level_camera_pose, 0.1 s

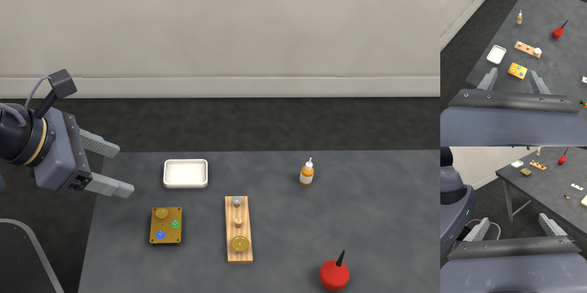R -426 507 145, 53 55 64, 79 -4 -61, 110. L -139 508 431, 64 72 27, 38 0 -92, 70. Camera 667, 1 73 69, 100 -2 0
R394627286553555564579496439110 L465627358564572527538500408070

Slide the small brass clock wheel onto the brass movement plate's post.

done
